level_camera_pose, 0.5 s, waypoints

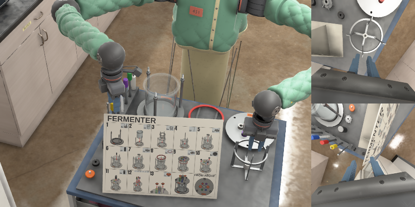R -121 988 1053, 0 100 0, 42 0 -91, 41. L 379 1111 975, 0 100 0, 99 0 -16, 22. Base. Camera 1304, 2 68 73, 100 -2 0
R470747513500600500542500409041 L595778494500600500599500484022 B500500500

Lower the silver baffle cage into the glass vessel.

L595791494
